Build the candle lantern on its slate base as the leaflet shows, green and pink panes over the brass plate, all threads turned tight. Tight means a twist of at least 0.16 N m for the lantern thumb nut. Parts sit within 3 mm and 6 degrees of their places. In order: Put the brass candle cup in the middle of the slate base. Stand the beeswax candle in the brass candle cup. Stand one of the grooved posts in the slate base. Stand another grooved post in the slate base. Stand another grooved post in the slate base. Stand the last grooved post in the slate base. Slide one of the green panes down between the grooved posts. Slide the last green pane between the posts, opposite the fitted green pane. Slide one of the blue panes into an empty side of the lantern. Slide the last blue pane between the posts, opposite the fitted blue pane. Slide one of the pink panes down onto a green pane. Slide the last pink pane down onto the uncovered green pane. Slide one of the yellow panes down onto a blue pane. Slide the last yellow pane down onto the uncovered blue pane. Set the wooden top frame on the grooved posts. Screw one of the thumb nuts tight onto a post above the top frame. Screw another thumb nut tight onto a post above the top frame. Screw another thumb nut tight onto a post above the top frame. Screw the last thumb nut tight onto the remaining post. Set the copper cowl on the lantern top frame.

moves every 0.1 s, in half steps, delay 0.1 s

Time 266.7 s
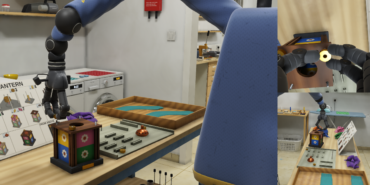C511 R429583551497600500441498581012t500482658i515516660m485515660e520441594

R500508497
R500508497
R500508497
R500510497
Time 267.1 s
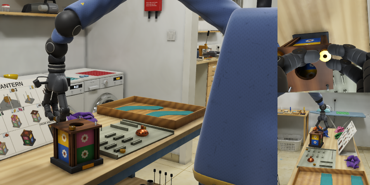C511 R429585551497600500441498581012t500482658i515516660m485515660e519443595

R500510497
R500510497
R500506497
R500496497
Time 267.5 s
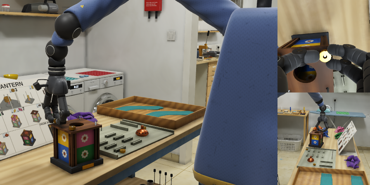C511 R428588552497600500442498581011t500482658i515516659m485515659e518444595

R500494497m500498500
hold
hold
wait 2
R500498497499500498500
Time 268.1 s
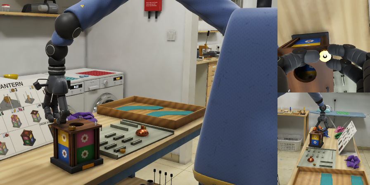C511 R429587552497600500441498581012t500482658i515516659m485515660e518444595

R500498497499502496500
R500498497499516496500
R499498496499532498500
R500498497500552500500
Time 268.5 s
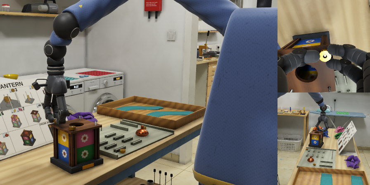C511 R429587551499600499448500585012t500482658i515516659m485515660e517445595

R500498497500570500500
R499498496500588500500t500504498m500497499
R499498496500600500500t500505497i500495498m500496498
R499498498502604499500
